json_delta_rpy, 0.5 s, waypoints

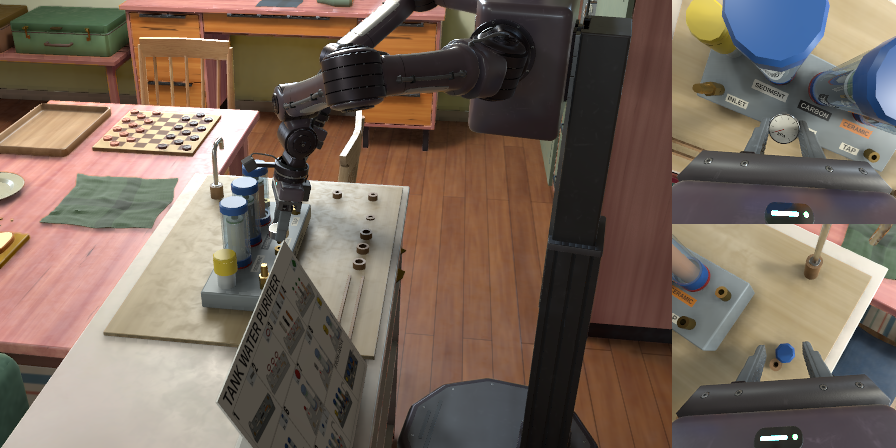R 588 -59 86, 34 36 -87, 72 -69 0, 52. L 475 287 109, 18 10 -98, 49 -87 0, 40. Base. Camera -102 1613 922, 28 -83 -49, -95 -32 0

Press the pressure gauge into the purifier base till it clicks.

{"right": {"position": {"x": 0.2, "y": -0.3, "z": 0.1}, "rotation": {"roll": 0.0, "pitch": -0.1, "yaw": -0.1}}, "left": {"position": {"x": 1.1, "y": -0.1, "z": -7.1}, "rotation": {"roll": 0.1, "pitch": -0.1, "yaw": -0.2}, "grip": 0.27}, "base": {"forward": 0.1, "left": -0.1, "turn_left": 0.0}}
